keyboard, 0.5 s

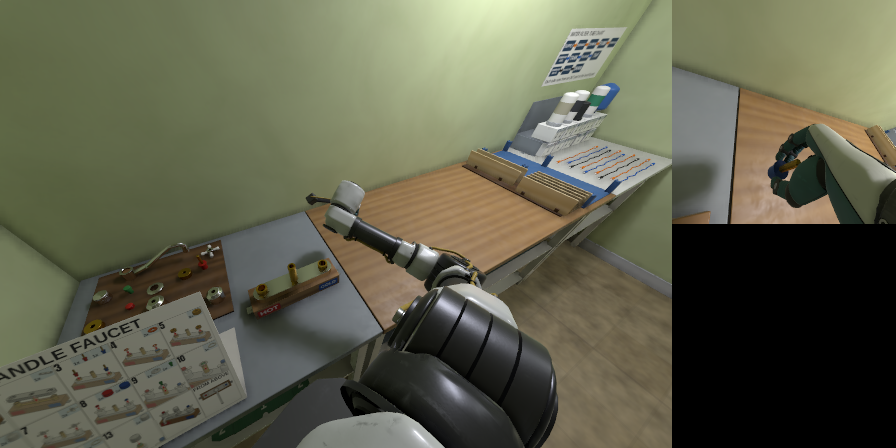R 23 536 588, -1 100 1, 8 -1 100, 21, tips 15 28 124, 24 65 125, 7 65 125, -10 42 58, -22 41 53. Base. Head -48 42. Camera 689, 0 67 74, 100 0 0

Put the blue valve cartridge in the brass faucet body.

> a58 f13 s104 e3 x15 thumb -1 0 0 index -1 -1 0 ring 0 1 -2 little 0 1 -1
